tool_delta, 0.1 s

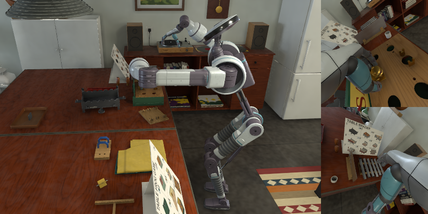R 101 658 2444, 0 100 -1, -83 0 55, 119, tips 22 -30 142, 30 146 143, 6 147 144. L -148 886 2051, 1 100 -1, 9 -1 -100, 55, tips 21 -20 153, 34 -95 155, 9 -95 155. Base. Camera 1069, 1 47 88, 100 -1 0

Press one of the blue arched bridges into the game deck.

R500500500t500500500i500500500m500501500 L500500497500500500499t500499500i500499500m500500500 B500500500
